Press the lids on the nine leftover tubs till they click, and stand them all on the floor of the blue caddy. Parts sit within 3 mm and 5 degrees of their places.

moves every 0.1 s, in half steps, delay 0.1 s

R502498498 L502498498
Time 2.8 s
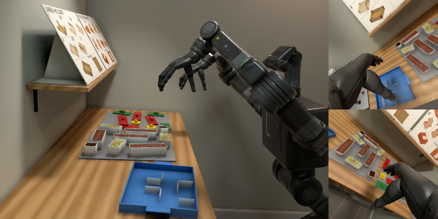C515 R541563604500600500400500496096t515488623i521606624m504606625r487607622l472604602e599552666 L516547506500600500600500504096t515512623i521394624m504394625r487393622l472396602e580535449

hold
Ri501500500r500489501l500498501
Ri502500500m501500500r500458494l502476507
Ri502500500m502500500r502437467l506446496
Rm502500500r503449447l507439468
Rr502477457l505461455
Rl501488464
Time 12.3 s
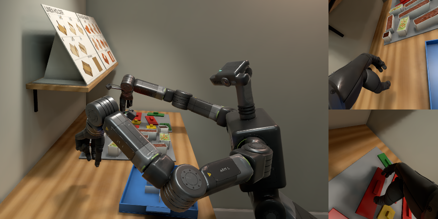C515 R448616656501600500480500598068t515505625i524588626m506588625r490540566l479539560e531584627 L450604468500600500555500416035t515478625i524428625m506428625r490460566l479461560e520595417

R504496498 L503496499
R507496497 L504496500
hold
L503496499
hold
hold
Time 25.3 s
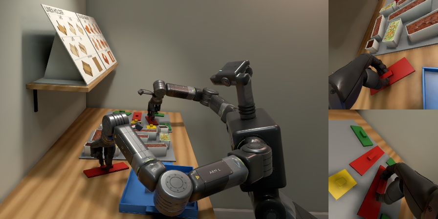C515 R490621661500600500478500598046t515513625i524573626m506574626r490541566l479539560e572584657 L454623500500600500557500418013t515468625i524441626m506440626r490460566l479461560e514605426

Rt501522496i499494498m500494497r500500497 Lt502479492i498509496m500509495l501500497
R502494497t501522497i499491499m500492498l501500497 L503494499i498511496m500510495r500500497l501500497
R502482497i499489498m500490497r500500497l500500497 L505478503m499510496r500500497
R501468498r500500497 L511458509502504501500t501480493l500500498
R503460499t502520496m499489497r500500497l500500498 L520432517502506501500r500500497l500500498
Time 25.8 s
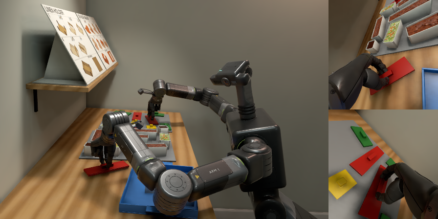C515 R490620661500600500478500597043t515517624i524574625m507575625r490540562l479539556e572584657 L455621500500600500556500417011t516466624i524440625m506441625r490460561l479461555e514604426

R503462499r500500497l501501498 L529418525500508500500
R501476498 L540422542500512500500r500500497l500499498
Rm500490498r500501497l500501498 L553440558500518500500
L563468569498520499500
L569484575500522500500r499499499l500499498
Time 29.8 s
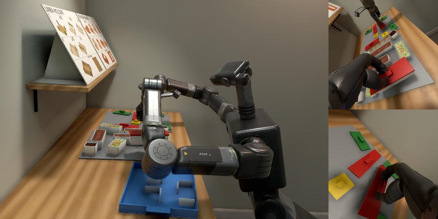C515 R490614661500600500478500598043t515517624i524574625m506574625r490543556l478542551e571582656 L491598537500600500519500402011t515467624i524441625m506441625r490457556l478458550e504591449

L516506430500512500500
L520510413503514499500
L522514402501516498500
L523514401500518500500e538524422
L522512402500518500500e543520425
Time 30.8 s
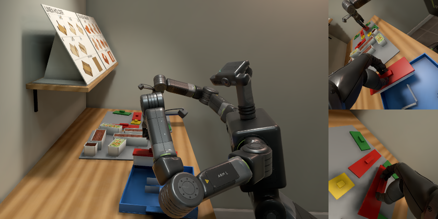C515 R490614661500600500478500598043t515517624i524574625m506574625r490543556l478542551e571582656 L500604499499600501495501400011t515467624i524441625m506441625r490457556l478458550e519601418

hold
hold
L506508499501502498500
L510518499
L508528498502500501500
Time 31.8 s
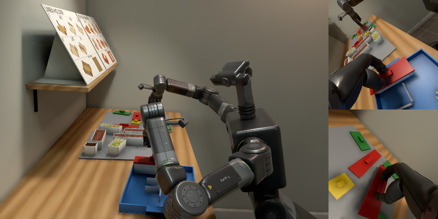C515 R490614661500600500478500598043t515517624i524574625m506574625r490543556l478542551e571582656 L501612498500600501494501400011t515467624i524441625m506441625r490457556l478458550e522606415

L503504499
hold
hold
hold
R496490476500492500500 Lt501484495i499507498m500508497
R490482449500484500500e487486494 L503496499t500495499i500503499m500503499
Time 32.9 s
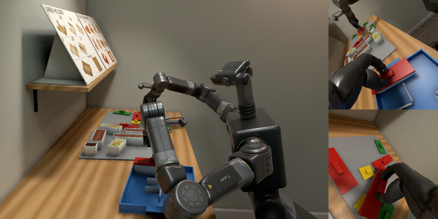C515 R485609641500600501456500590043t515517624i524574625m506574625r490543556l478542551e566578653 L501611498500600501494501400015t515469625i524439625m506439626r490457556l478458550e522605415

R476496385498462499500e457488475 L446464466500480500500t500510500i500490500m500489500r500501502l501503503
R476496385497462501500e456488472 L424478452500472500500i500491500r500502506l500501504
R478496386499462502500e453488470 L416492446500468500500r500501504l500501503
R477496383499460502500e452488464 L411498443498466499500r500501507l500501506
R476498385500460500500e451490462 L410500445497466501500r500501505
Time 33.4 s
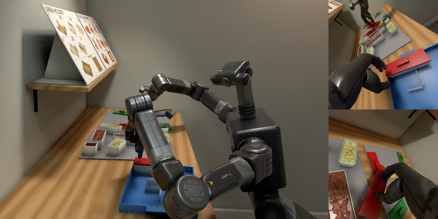C515 R478607608500600501426500567043t515517624i524574625m506574625r490543556l478542551e555574646 L484603488500600501516501401036t515479625i524428625m506428626r490459561l478460554e522601415

R478498386500462500500e448488455 L410500445499466502500l501500504
R476498385498462499500e447492452 L410500445499466502500
R476496385497462501500e450490449 L410498445499466502500r500500501
R476498385499462502500 L412498449499468502500
R477498388499462502500 L429498459499474502500
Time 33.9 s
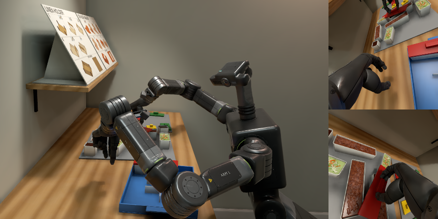C515 R471607578500600500408500538043t515517624i524574625m506574625r490543556l478542551e541571635 L460604474501600501544500410037t515479625i524428625m506427626r490460566l479461559e521599415

R478498386500460500500 L448498469499480502500
R478498389499460502500e455498436 L474498486
R478496389499462502500e459498434 L492496495499496502500
R477496388497462501500e460502429 L502496501
R478498386497462501500e460508425
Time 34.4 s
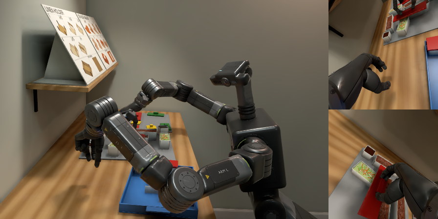C515 R465607549500600501400500504043t515517624i524574625m506574625r490543556l478542551e530570619 L450604468501600500554500416037t515479625i524428625m506427626r490460566l479461559e519597418

R477500388499462502500e462510419
R475498387499460502500e465512414
R477498388499460502500e470512412
R477500391499462502500e478514412
R478512396499464502500
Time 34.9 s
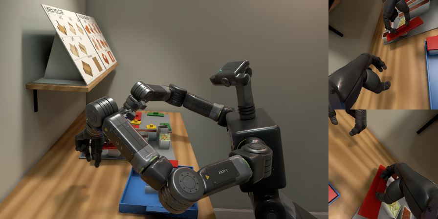C515 R458608519501600501405501469043t515517624i524574625m506574625r490543556l478542551e520572598 L450604468500600500554500416037t515479625i524428625m506427626r490460566l479461559e519597418

R480530404499468502500
R485556424497474501500
R488570445497480501500
R492560471499490502500
R498540489499496502500
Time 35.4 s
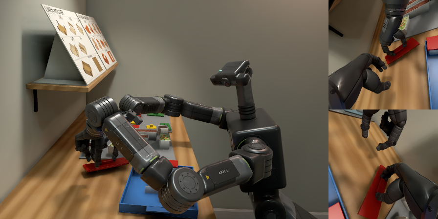C515 R454620498501600500415501447043t515517624i524574625m506574625r490543556l478542551e516581579 L450604468500600500554500416037t515479625i524428625m506427626r490460566l479461559e519597418

R503516499
R503506502
hold
hold
hold
hold
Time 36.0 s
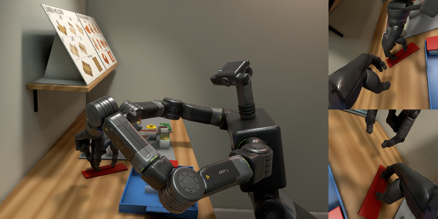C515 R453623497500600500415500447043t515517624i524574625m506574625r490543556l478542551e516584578 L450604468500600500554500416037t515479625i524428625m506427626r490460566l479461559e519597418

L502498504
L501496506
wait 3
Rt500510499i499495500m500495499
R503496502t500501500i500499500m500499500
Rt500499500i500501500m500501500
R502492504t500499500i500502500m500502500
R504470505t500499500i500502500m500502500e502482497
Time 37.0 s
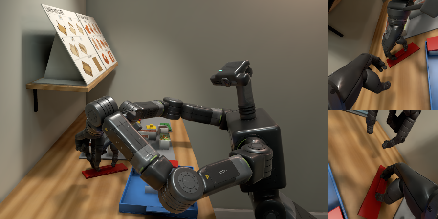C515 R453623497500600500415500447045t515515625i524575626m506575626r490543556l478542551e516584578 L450604468500600500554500416037t515479625i524428625m506427626r490460566l479461559e519597418

R508446514t500498500i500503500m500503500e505468503 L504498505
R519434541500504500500t500493500i500508500m500509500r500500503l500499503 L506506520
R531436570500506500500t500491500i500511500m500511500r500499504 L509516541
R540460594500508500500r500498507l501498506 L511532569
R544482606500510500500e519490607 L511540587
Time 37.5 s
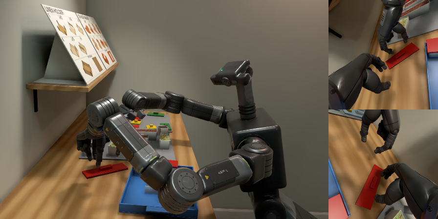C515 R457612505500600500414500449061t515508625i524584626m506584626r490542558l478541553e517577585 L451606472500600500554500416037t515479625i524428625m506427626r490460566l479461559e519598419

R548496611500510500500t500499500r500500503l500500503e526496609 L511544595
R551498610501510498500r500500502l500500502e534500607 L512542593
R550498608501510498500r500500502l500500502e540504601 L512532574
R549498609501510498500e546506598 L511524554
R548498611499510497500r500500502e551512594 L505512529
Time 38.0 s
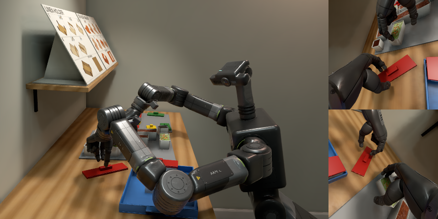C515 R468610532499600500410499457068t515505625i524588626m506588626r490541564l479539558e525576613 L453616494500600500554500416037t515479625i524428625m506427626r490460566l479461559e514604426

R548498611499510497500e560512593
R548500611501510498500e566510587 L502498501
R547500608501510498500 L503498499499500502500
R548498611501510498500
R547498608500510500500
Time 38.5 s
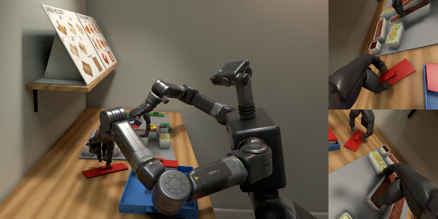C515 R480610561500600500406500465068t515505625i524588626m506588626r490541566l479539559e541578637 L454618498500600500554500416037t515479625i524428625m506427626r490460566l479461559e513605427

R547498608500510500500 L502498501
R546498610501510498500e589516557
R547498608501510498500
R547498608501510498500
R547498608500510500500
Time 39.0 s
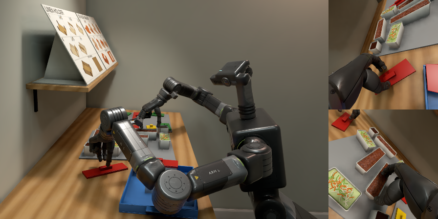C515 R492610589500600500404500474068t515505625i524588626m506588626r490541566l479539559e564584654 L454618498500600500554500416037t515479625i524428625m506427626r490460566l479461559e513605427

R546498610500510500500
R547498608501510498500
R547500608501510498500
R547504606500510500500
R544514602500510500500
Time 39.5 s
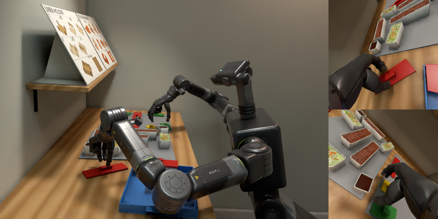C515 R503610617500600500402500482068t515505625i524588626m506588626r490541566l479539559e589590661 L454618498500600500554500416037t515479625i524428625m506427626r490460566l479461559e513605427

R535526579501508498500
R523530553503506499500
R512522526
hold
R502498497
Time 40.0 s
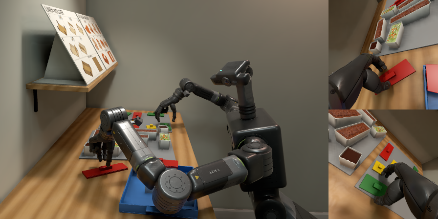C515 R511616636500600500401500489068t515505625i524588626m506588626r490541566l479539559e605594661 L454618498500600500554500416037t515479625i524428625m506427626r490460566l479461559e513605427

hold
hold
hold
L502498497
L503498495
hold
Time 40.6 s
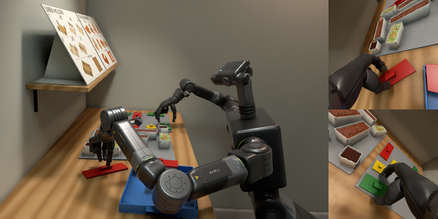C515 R511616635500600500401500489068t515505625i524588626m506588626r490541566l479539559e605594661 L454618498500600500554500416037t515479625i524428625m506427626r490460566l479461559e513605427

L502498497
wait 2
Le502486494
Le504470486
Le506458483
Le508456484
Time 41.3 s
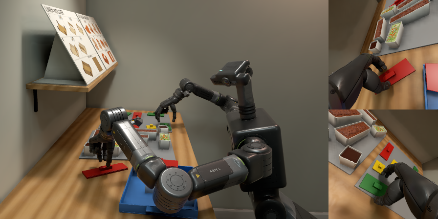C515 R511616635500600500401500489068t515505625i524588626m506588626r490541566l479539559e605594661 L454618497500600499554500416037t515479625i524428625m506427626r490460566l479461559e514602426

Le510456485
Le510458488
Le508458491
Le506466494
hold
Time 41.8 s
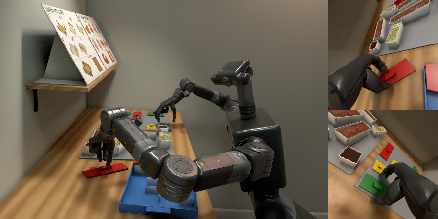C515 R511616635500600500401500489068t515505625i524588626m506588626r490541566l479539559e605594661 L454618497500600499554500416037t515479625i524428625m506427626r490460566l479461559e517591422

hold
hold
R501508498t500502500i500498500m500497500 L502510501500496500500t500496500i500503500m500504500
R501520498t500504500i500496500m500495500 L502520501503494499500t500494500i500505500m500506500
R501526498i500496500m500495500 L502526501t500494500i500505500m500506500
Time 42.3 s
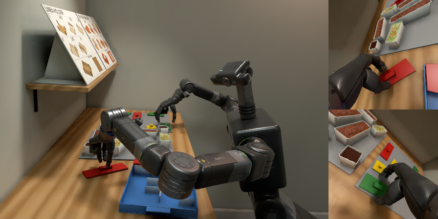C515 R511617635500600500401500489066t515506625i524587626m506586626r490541566l479539559e605594661 L454620498500600500556500417033t515477625i524430626m506429626r490460566l479461559e517589421

R501520498t500504500i500496500m500495500 L501522498500498500500t500494500i500506500m500506500
R503510499t500504500i500496500m500495500 L503512499t500495500i500506500m500506500
Rt500504500i500495500m500495500 Lt500495500i500506500m500506500
Rt500504500i500495500m500494500 Lt500495500i500506500m500506500
Rt500504500i500495500m500494500 Lt500495500i500506500m500506500
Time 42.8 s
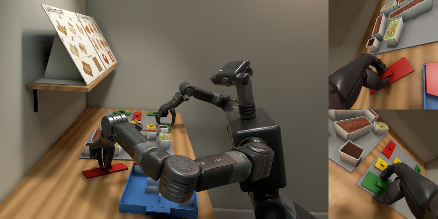C515 R511621636500600500401500489053t515512625i524580626m506578626r490541566l479539559e607595661 L454623498500600500557500418015t515469625i524439626m506439626r490460566l479461559e517591421

Rt500504500i500495500m500494500 Lt500499499i500506499m500501499
Rt500504500i500494500m500494500 Lt501491497i499504498m500504497r500500499
Rt500504500i500494500m500494500 Lt501483494i498506497m500507496r500500497l500500497
Rt500505500i500494500m500494500 Lt503477492i498508497m500510496
Rt500505500i500494500m500494500 Li498509497r500500497
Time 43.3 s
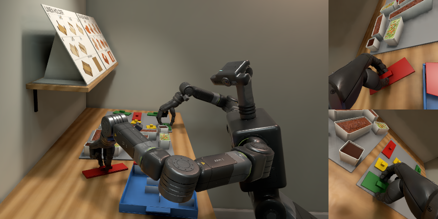C515 R511621635500600500401500489038t515518625i524571626m506569626r490541566l479539559e607595661 L454624498500600500557500418011t515467624i524441625m506441625r490460564l479461558e517591421

Rt500505500i500494500m500494500 L502494501t502480493r500500497l501499498
Rt500505500i500494500m500494500 L504480509500502500500m499510495l501499498
Rt500506500i500494500m500494500 L506460520500506500500r500500497l501499498
R501498498t500506500i500494500m500494500 L509436539502510501500r500500497l500500498
Rt500506500i500494500m500494500 L512426555502514501500e478462543
